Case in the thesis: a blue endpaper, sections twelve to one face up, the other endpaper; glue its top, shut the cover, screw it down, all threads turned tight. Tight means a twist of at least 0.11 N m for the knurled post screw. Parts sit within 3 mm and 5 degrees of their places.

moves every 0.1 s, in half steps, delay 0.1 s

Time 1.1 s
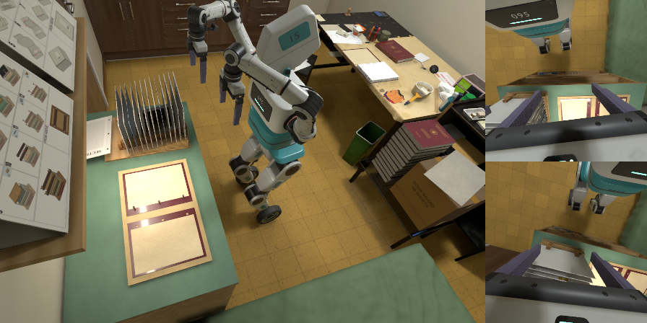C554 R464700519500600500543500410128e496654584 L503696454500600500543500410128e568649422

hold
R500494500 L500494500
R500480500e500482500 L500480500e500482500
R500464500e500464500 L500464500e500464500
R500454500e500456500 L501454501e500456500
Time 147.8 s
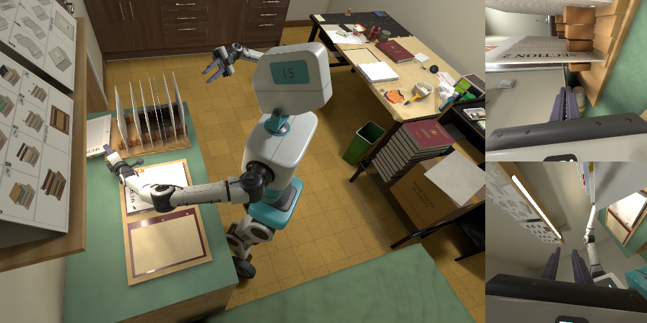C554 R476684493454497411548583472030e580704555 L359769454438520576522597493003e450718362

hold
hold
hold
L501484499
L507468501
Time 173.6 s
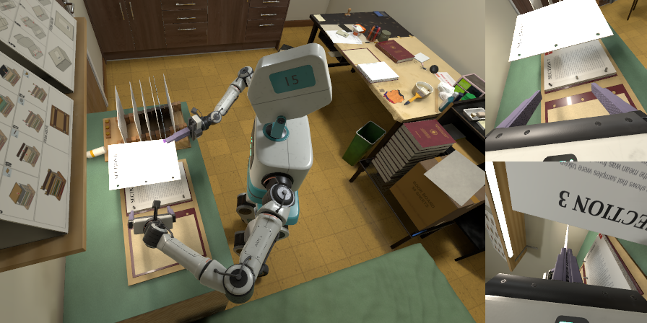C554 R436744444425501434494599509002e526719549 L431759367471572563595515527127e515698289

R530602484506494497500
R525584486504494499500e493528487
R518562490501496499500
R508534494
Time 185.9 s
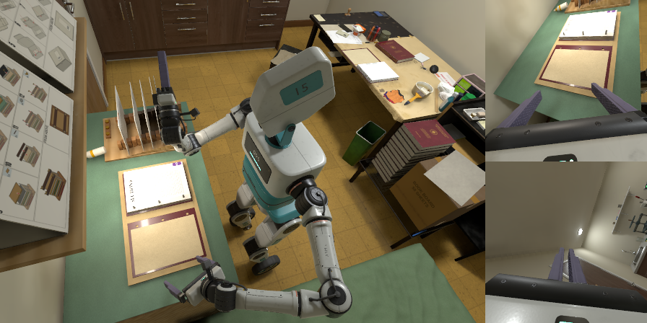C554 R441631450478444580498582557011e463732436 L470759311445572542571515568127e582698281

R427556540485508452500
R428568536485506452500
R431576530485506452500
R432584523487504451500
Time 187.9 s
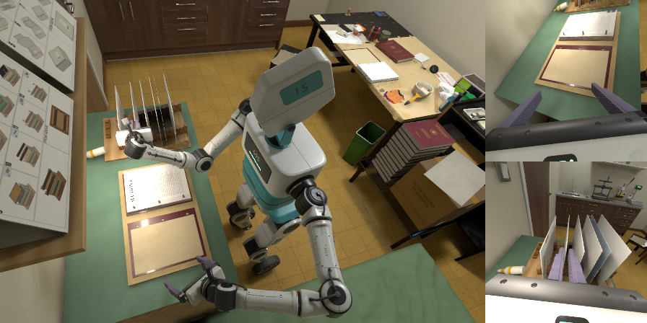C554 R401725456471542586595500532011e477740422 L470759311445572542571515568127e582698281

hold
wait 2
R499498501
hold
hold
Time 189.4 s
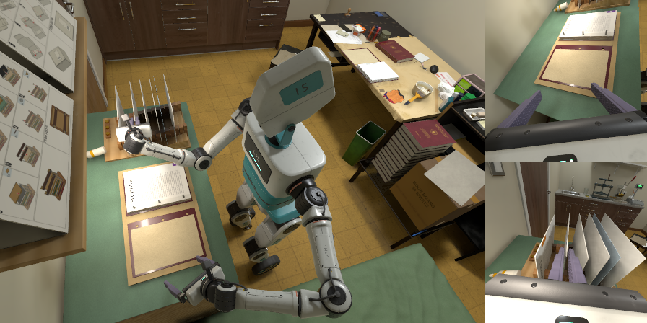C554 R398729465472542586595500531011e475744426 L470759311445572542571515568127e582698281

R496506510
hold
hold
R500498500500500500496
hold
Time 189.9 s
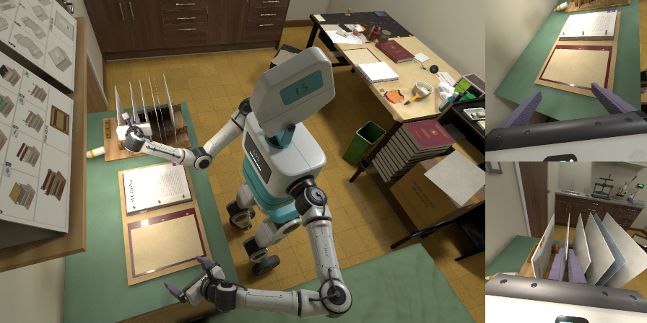C554 R397731468472542586595500531011e475745428 L470759311445572542571515568127e582698281

R500500500500500500496
hold
hold
R500500500501500501497
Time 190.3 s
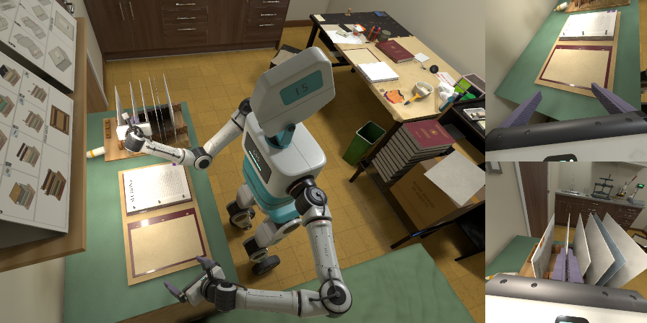C554 R397731468472542586595500531005e475745428 L470759311445572542571515568127e582698281

hold
hold
hold
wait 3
R500482500501500501500
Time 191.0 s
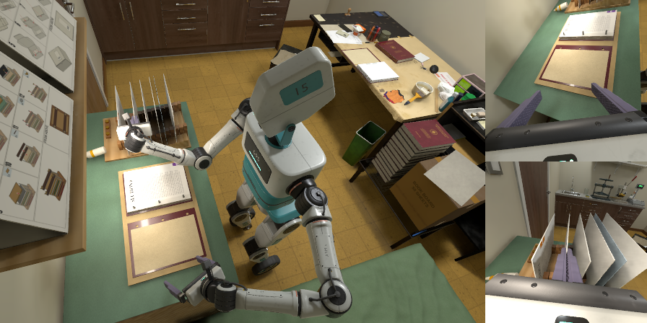C554 R397731468471542586595500531002e475745428 L470759311445572542571515568127e582698281

R500462500506500503500
R499440501510500504500
R499430501513500504500
R500418503513500504500
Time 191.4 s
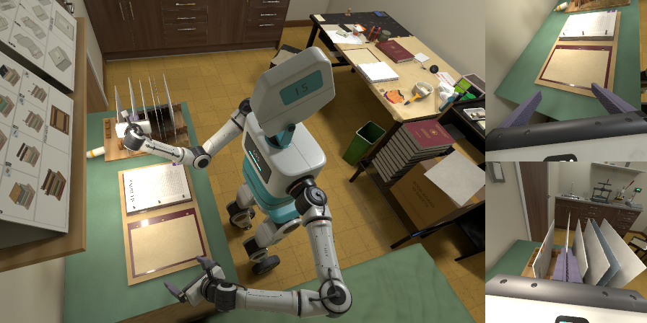C554 R397723468471538588595500531002e474743428 L470759311445572542571515568127e582698281

R500410500510500504500
R500402500506500503500
R500396500506500503500
R500392500509500503500
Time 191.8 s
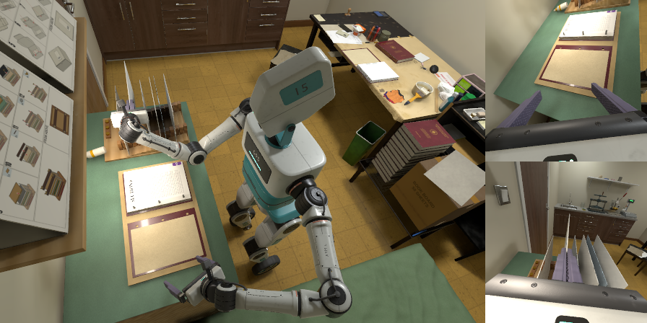C554 R397704468471532590595500531002e468733427 L470759311445572542571515568127e582698281

R500392500510498504500
R499392501511498506500
R500390503514500506500
R501390501517500505500
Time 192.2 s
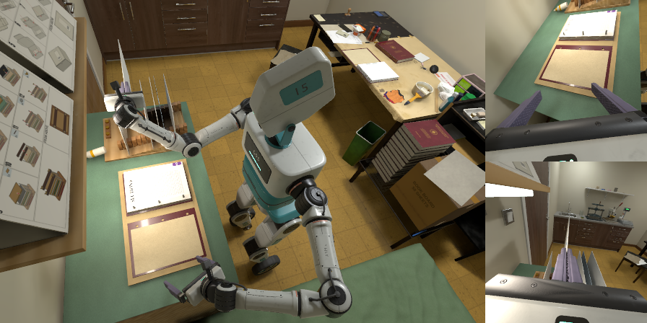C554 R397681469470526592595501531002e463719427 L470759311445572542571515568127e582698281

R508398500516500510500
R537424497513506524500
R566454492509514540500
R578474484508514547500
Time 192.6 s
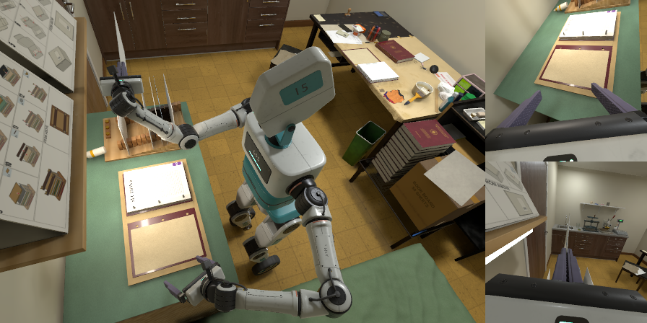C554 R400659469470513594595507529002e461710427 L470759311445572542571515568127e582698281

R578482475508510549500
R575490467508504549500
R570498460508500549500
R565506454509494548500
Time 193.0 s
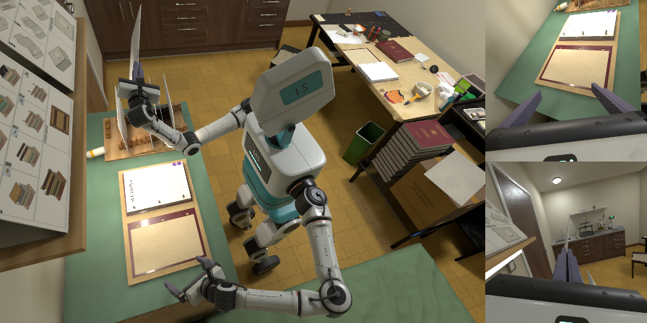C554 R417655463474498597589539524002e464720426 L470759311445572542571515568127e582698281

R560514450510490547500
R555522447510484547500
R549528447510480544500
R543534450512476539500
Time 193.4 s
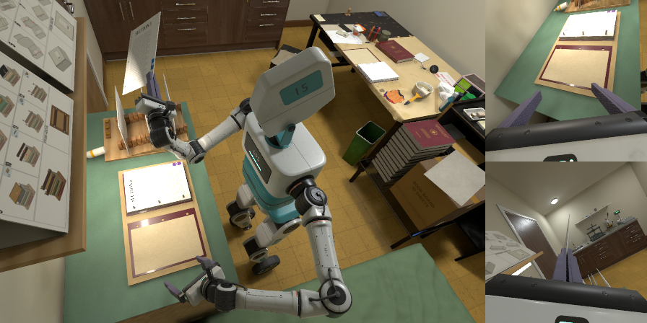C554 R430658452469481593567565535002e469733426 L470759311445572542571515568127e582698281

R541538450513474538500
R536542452512470537500e524566541
R532546453512468534500
R528548457513464530500
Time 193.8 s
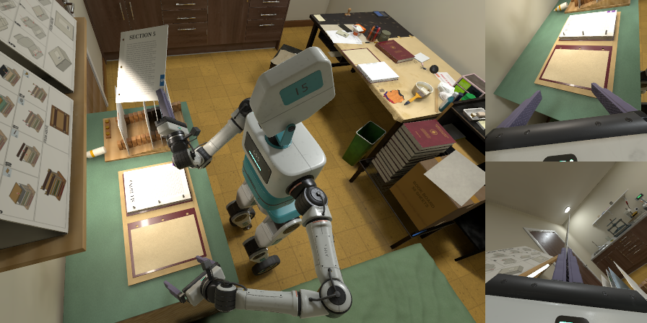C554 R439666441459463583536577553002e476749432 L470759311445572542571515568127e581698281

R527546462513464527500
R522538469510470521500
R514528477506478514500
R507514487504488507500
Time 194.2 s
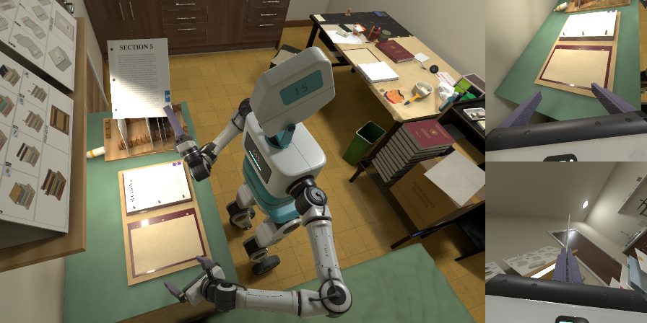C554 R445676432447446566505575566002e482762445 L470759311445572542571515568127e582698281

hold
hold
hold
B500500496
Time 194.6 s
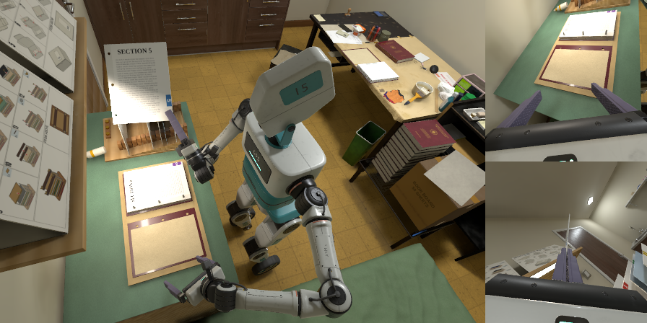C554 R446678431445444562500574567002e483763447 L470759311445572542571515568127e582698281

B500500486
B500500471
R499500504 L499500501 B500500457
L497500503 B500500445
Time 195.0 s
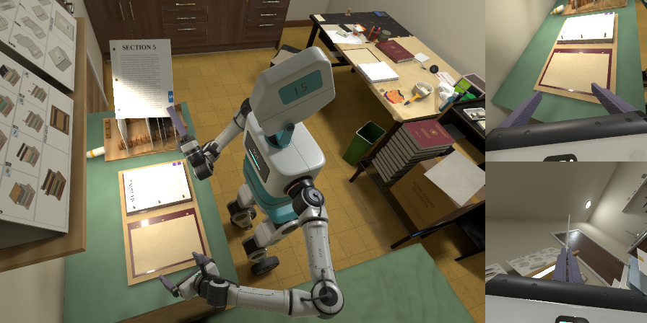C554 R447678438449444565504574567002e484763451 L464759317447572546575515564127e576698280

B500500437
B500500431
L500500500 B500500429
B500500431
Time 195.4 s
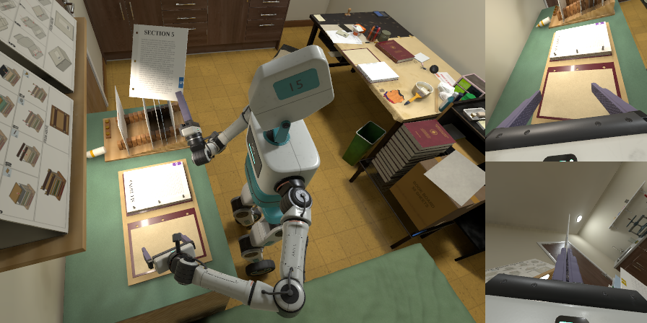C554 R453678461463444574517574565002e492763465 L445759339457572555587515548127e549698281

B500500436
B500500444
B500500455
R501498499500500503500 B500500468
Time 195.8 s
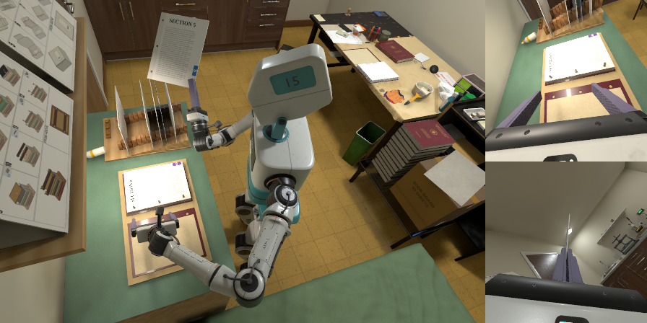C554 R463678481477444580529574561002e502763479 L433759363468572562594515531127e522698286

B500500483
R500500497 L501500496
R499500496
hold
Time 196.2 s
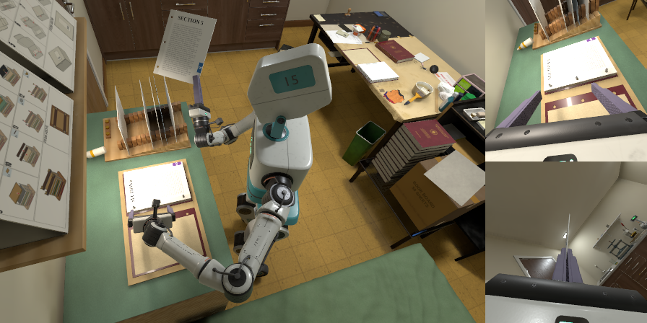C554 R466678485482444581531575559002e506763482 L430759368471572563595515527127e514698289

hold
R501498501
hold
hold
hold
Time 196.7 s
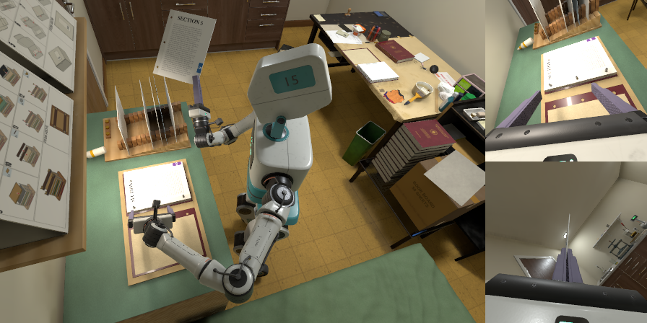C554 R466678485481444581531575559002e506763482 L430759368471572563595515527127e515698289

R500514486499488504500
R498530470494474509500
R495546456493464510500
R494558446494458511500
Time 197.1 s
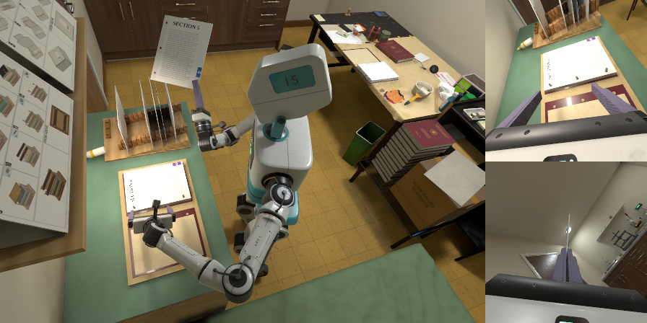C554 R465682481473445579520577560002e508765481 L430759368471572563595515527127e515698289

R494566443494452511500
R494570446494452509500e541524524
R494572446496452504500e541520535
R494574449499452504500e544516546
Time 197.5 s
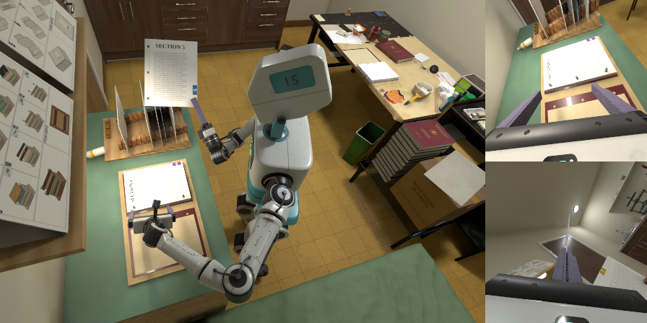C554 R464697469449446568493581559002e517771483 L430759368471572564595515527127e515698289

R495574453500452503500e543512559
R494574458501452501500e539504569
R491568463504450501500e533494577
R490564468504452501500e525484583
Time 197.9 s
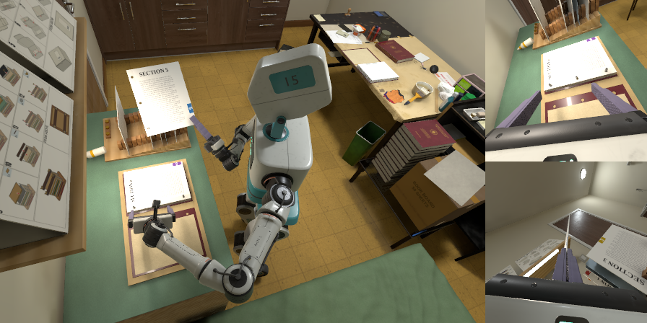C554 R462714458428446544471580552002e527774496 L430759368471572564595515527127e515698289

R486560469504452501500e516474580
R483554469504452499500e508466578
R479550471504452496500
R477548469503452494500
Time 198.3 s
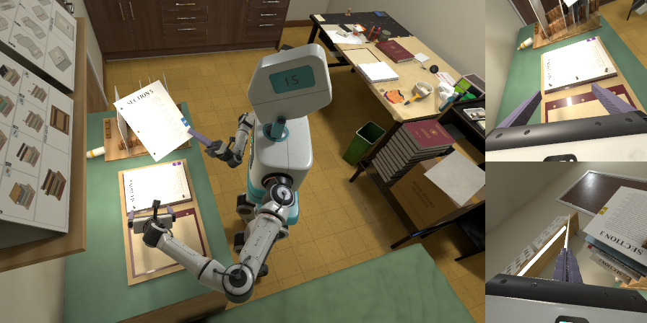C554 R459727451417446512454579541002e532768515 L430759368471572564595515527127e515698289

R474546469503452491500
R473548471501454487500
R473548471503456483500
R473550471503456480500
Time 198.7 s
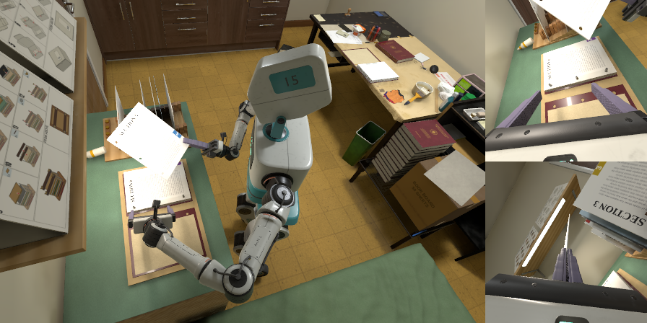C554 R453738445414453479449583524002e531758529 L430759368471572564595515527127e515698289

R471554475501458476500
R472556478503462472500
R473558482504464467500e486452528
R473558488504468465500e485452524
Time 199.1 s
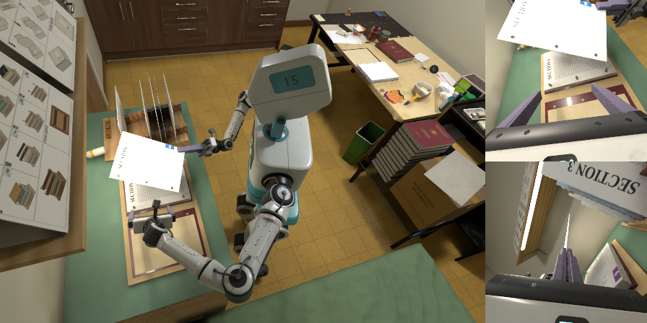C554 R447750439418472451461591512002e530748538 L430759368471572563595515527127e515698289

R473560496504472462500
R476560502505476460500
R479550507505482466500
R485534510505490474500
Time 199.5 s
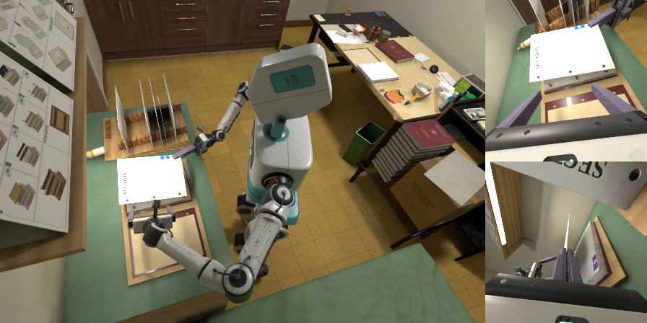C554 R441763438425498433487599511002e527737543 L430759368471572563595515527127e515698289

R492518506503496486500
R499504501
hold
hold
hold
